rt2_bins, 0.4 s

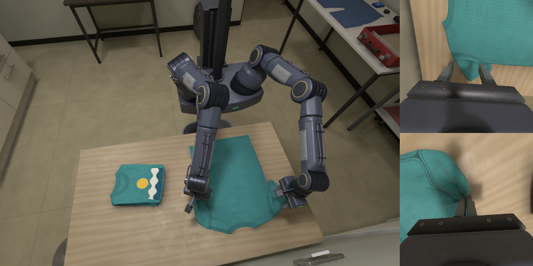R 581 -221 39, 0 0 -100, -49 -87 0, 3. L 671 114 125, -1 -14 -99, -100 0 1, 60. Base. Camera 803 -265 969, -51 11 -85, 19 98 1

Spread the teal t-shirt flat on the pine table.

0 131 120 151 128 128 128 255 128 128 128 128 128 128 117 128 128 128
